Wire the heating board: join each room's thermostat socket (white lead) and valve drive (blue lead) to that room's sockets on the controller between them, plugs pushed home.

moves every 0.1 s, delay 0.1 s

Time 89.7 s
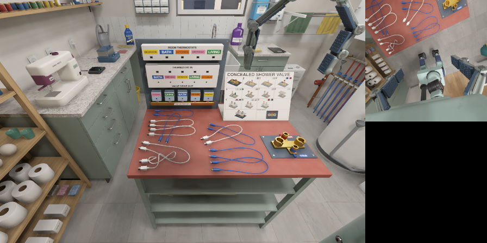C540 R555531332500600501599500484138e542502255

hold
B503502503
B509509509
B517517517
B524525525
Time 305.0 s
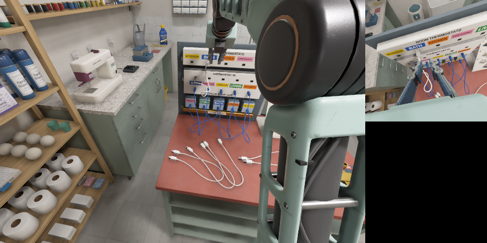C540 R542558416507574567599501488023e536507281

R529531460496493500500
R519541467496492499500
R511550474495492500500
R507555480495491500500
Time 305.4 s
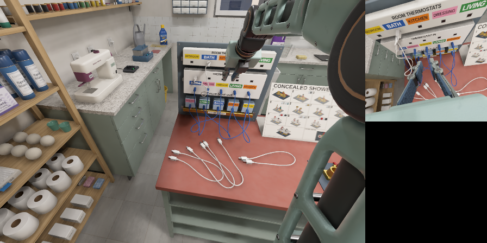C540 R552575401500577563600500500023e541504271

R505556482496491500500
R504556482496491499500
R504558483495491499500
R503558485496491500500
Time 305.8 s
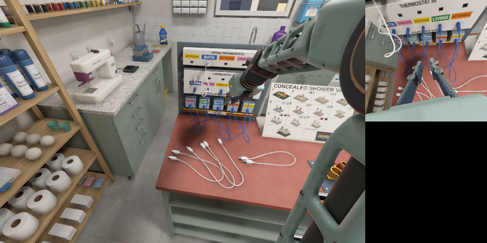C540 R553597394494580559599499511023e543505275

R503557487496492500500
R502557491497493499500e512510528
R500556496497494499500
R499551501498495500500
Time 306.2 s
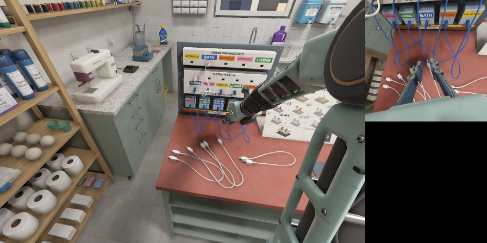C540 R555622389488584554597500522023e549509287

R499542505499497500500
R499534506
R497527506
R499514504
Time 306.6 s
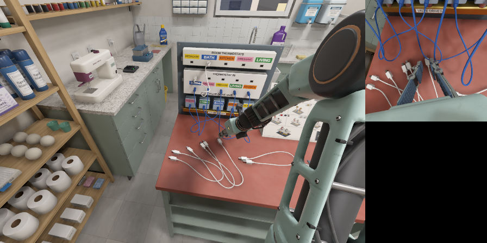C540 R554640391486585551597500526023e558516297

R500504501
hold
hold
R499512502
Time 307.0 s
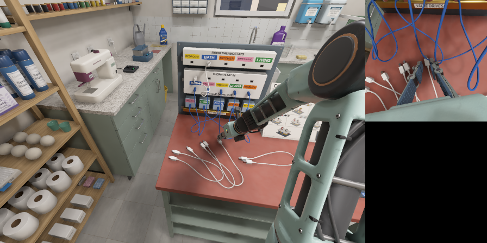C540 R554643392486584552597500526023e559517298

R498524504499500499500
R498526506
R498519505
R500510502
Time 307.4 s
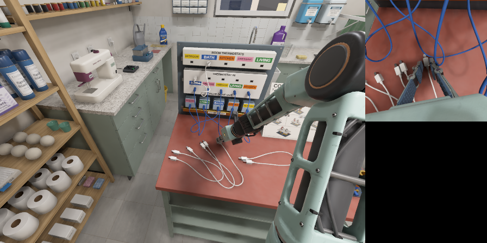C540 R553651393487585551597500526023e565523304

hold
hold
R500502501500500500490
R500502501500500500490
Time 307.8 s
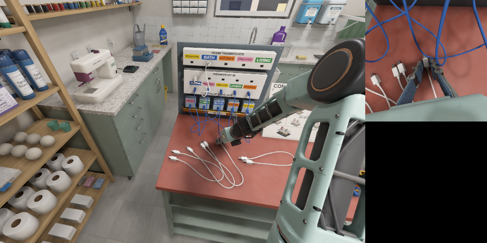C540 R553652394487585551597500526023e566523305

R500502501500500500490
R500502500500500500483
hold
hold
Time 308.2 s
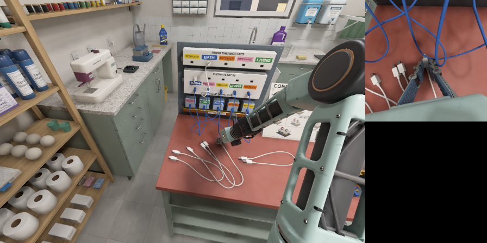C540 R553652394487585551597500526016e566524305

hold
hold
R501486496
R502469492500500501500
R502454488500503507500
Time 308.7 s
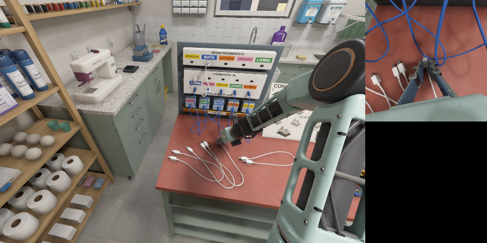C540 R553648392486585551597500526016e561519300

R501450487500507514500e481476468
R498449492499510520500e489482470
R493451499499511525500e498489477
R490456508500512528500e504496488
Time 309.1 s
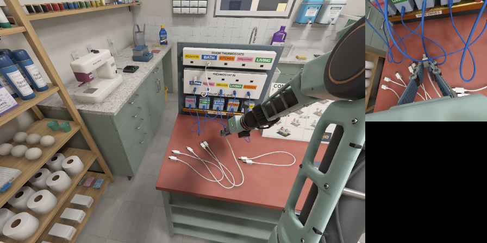C540 R553627389473580553596522514016e557511288

R486459516500511530500
R484463523501510530500
R484466526501509531500
R485468528501508531500
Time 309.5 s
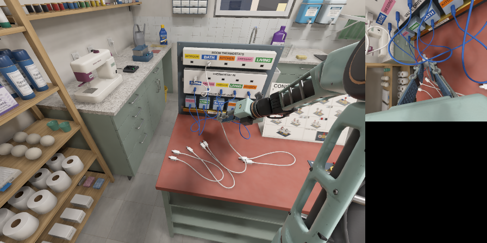C540 R547610396451564559579562499016e561512289

R486470529502507531500
R488471531502505530500
R490470533503503529500
R491470535503501528500
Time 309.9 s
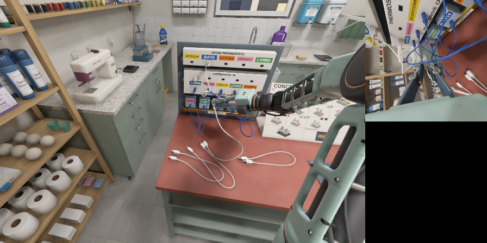C540 R541596409433535565542590494016e570520297

R493472536503501526500
R495475535503500521500
R496481532503499516500
R498497526502499511500
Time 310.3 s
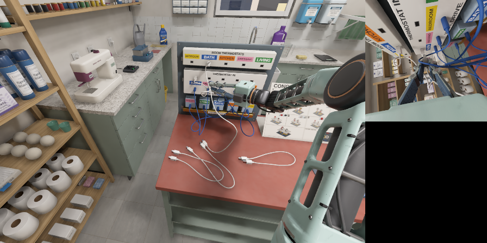C540 R538585424425508566508600498016e577532308

R500511520502500506500
R500511510
hold
R500499499
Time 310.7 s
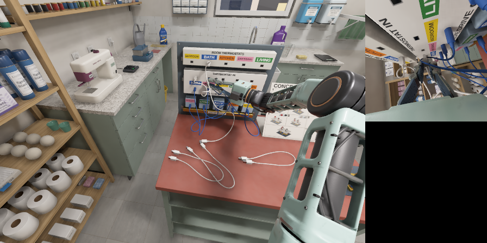C540 R538587431425500566500600500016e579538313

hold
hold
hold
hold
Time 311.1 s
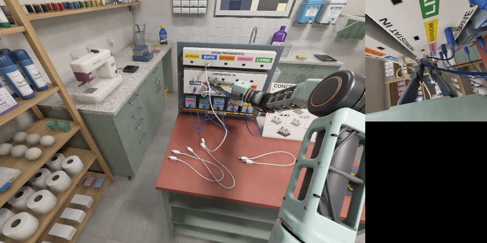C540 R538587431425500566501600500016e579538313

hold
R501500506499501501500
R502500511499502502500
R502500512
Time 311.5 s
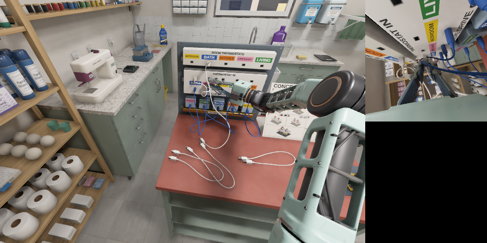C540 R539587433425500566500600499016e579539314

R502500510
R501500506
hold
hold
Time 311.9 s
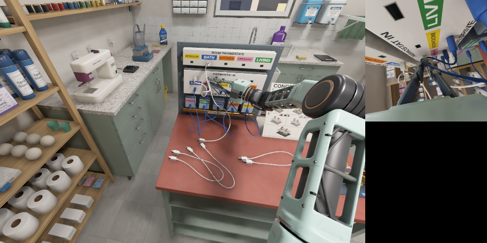C540 R539587436426500567499600499016e579541316

hold
R501500509
R501500515
R501501514
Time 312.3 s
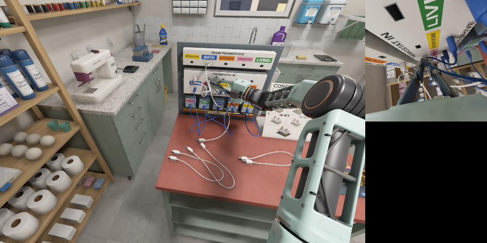C540 R540587438425500566499600499016e579543318

R501501514
hold
hold
hold
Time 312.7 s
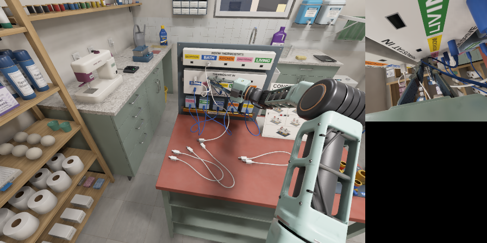C539 R540587439424500565499600499016e579544319

R500500511
R499500507
R499500502
R499500501
hold
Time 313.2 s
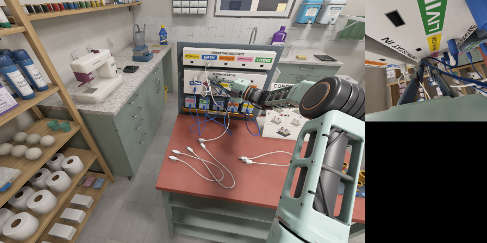C540 R540587438425500567499600499016e579542317

hold
R499500500500499500500
R499500500500498500500
R499500504
R500500510500499500500
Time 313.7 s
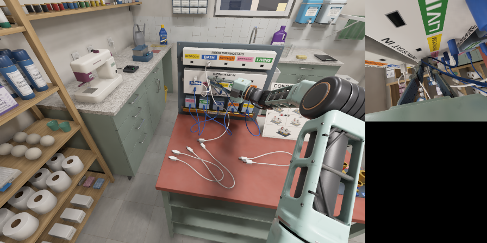C540 R540587438424500565499600499016e579544317

R501500513500497500500
R502500514500496500500
hold
R499500512501505501500
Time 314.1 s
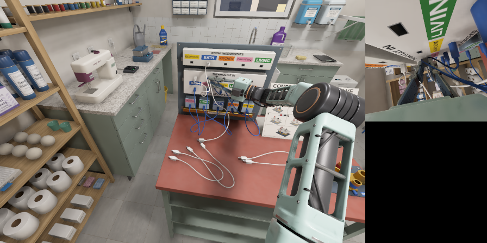C539 R540587439420500559500600499016e579549322

R497500512501511501500
R496500512500513500500
hold
R499500512
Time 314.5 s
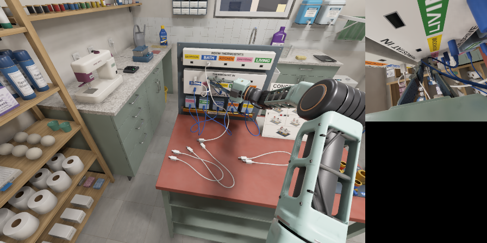C539 R539587439426500567499600499016e579543318

R500500508500501501500
R500500503500498500500
R500500502500498500500
hold
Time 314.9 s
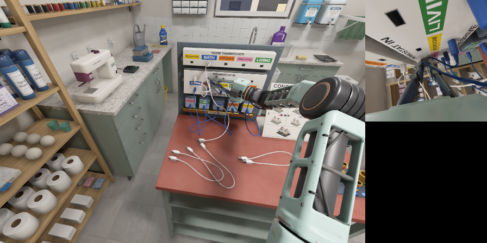C540 R540587438424500565499600499016e579543317

hold
R499500500500498501500
R499501499500497501500
R499500505500497500500
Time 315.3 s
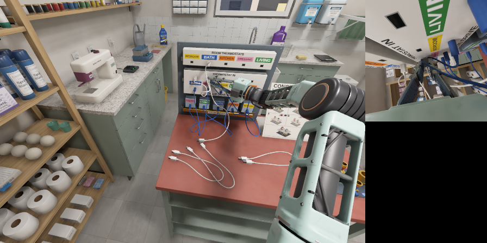C540 R540587438423500564499600499016e579545318

R500500511500498500500
R501500514500496500500
R502501514500494500500
R502501514500496500500
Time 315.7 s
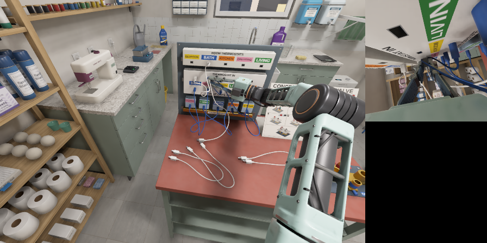C539 R541587440418500557499600499016e580552324

R501501513501501501500
R499500512501508501500
R498500512500513501500
R497500512500515500500
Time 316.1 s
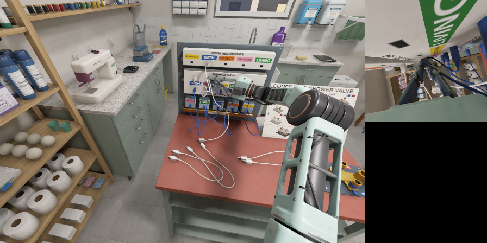C539 R540587440419499559499600500016e580550322

R496500513500514500500
R497500513499510500500
hold
R500500514500500500500
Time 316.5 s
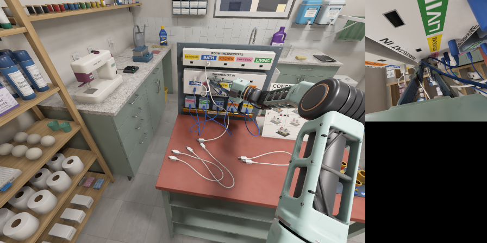C539 R539587439426500567499600499016e579544318

R501500513500497500500
R500500507500497501500
R500501501500500501500
R499500500
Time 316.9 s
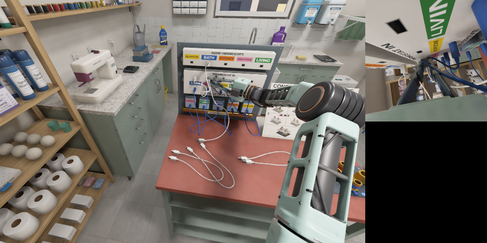C540 R540587439422500562499600499016e580546319

R499500500500500500500
hold
hold
R499500497
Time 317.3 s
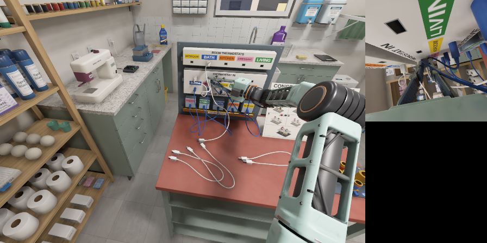C540 R540587438422500562499600499016e580546318

R498500493
R497500487
R497499481499499500500
R498497480494501502500
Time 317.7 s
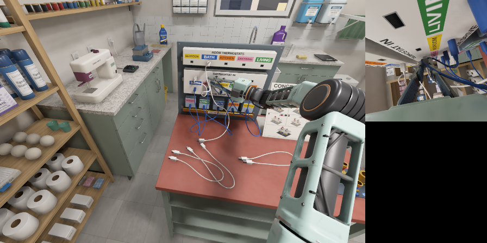C540 R539587435422499563499600499016e580542315

R500495481487503503500
R500493479480505504500
R500491478474507505500
R499490480471508506500
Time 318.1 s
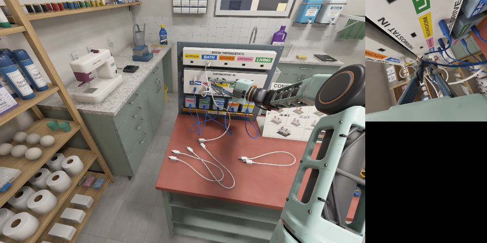C540 R539584426426510567492597477016e575528305

R499490483469508506500
R499490487469508506500
R500491491470508506500
R500493495472508506500
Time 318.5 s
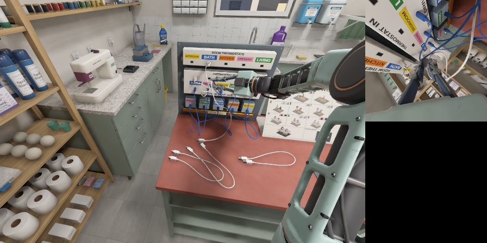C540 R539580419432534565479576438016e565517296

R501495498475507506500
R500496500479506505500
R500498501484505503500
R500499501492503502500
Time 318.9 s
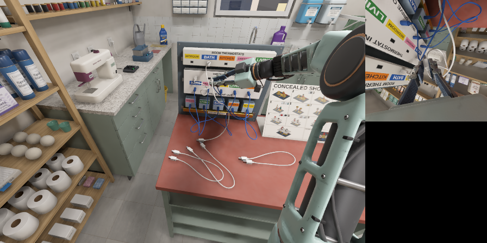C540 R539578418435551557467549419016e560517297

hold
hold
hold
hold
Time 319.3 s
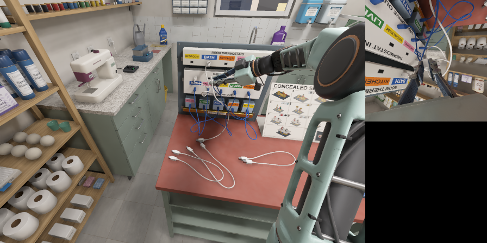C540 R539578418436553556465545418016e560517298

hold
R499491498494500501500
R499483497489500502500
R500481496488500501500
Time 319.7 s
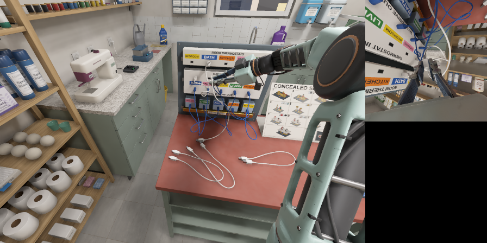C540 R539575418435555553464539415016e560517299

R501484496489500502500
R500486497490499502500
R501488498492500502500
R500493499496500501500
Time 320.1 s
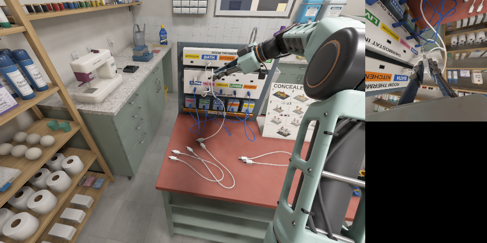C540 R539568416434561543464524410016e559520302

hold
hold
hold
hold
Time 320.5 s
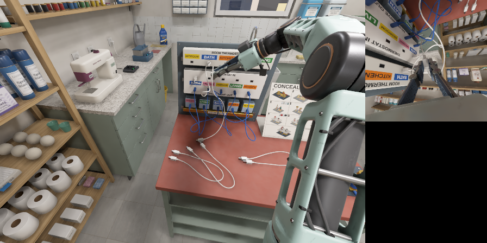C540 R539567416433562542464522409016e559520303

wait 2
R501503501507498499500
R501506503516496497500
R501509504525493496500
R502512506532491495500
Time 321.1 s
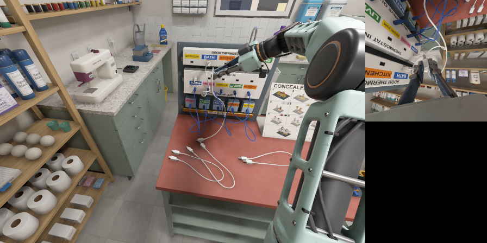C540 R539569417433556549469538413016e561518299

R503518509537490495500e526504493
R502521512540489494500e543516500
R502522515541489494500e549529510
R501521516540489494500
